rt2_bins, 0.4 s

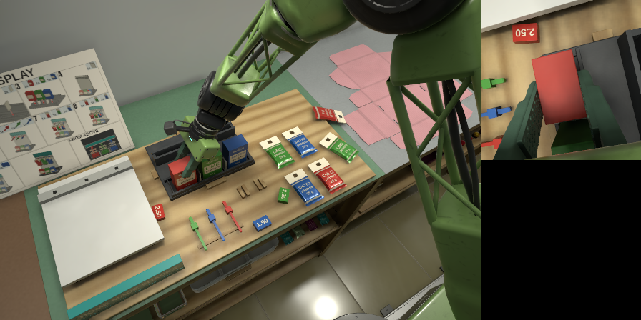R 769 257 98, 5 50 -87, 100 -9 0, 37. Base. Camera 323 420 806, 45 -36 -82, -57 -82 5

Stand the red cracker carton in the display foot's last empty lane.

0 128 128 128 128 128 128 133 128 128 128
